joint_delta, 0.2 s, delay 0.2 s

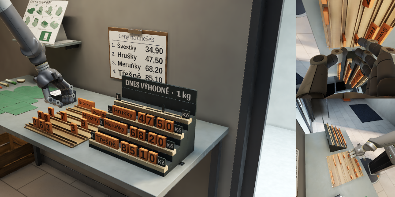R joints -53 31 -49 139 47 10 -55, 479 -15 1018, 27 -23 -94, 94 29 20, 20, tips 0 -7 173, 30 39 178, 0 37 178, -30 37 178. Torso joints 902. Camera -56 -1275 1517, 61 71 -34, 76 -65 0

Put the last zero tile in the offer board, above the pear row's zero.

R279575465527386511795501t500499501i500500501m500500500r500500500 T499
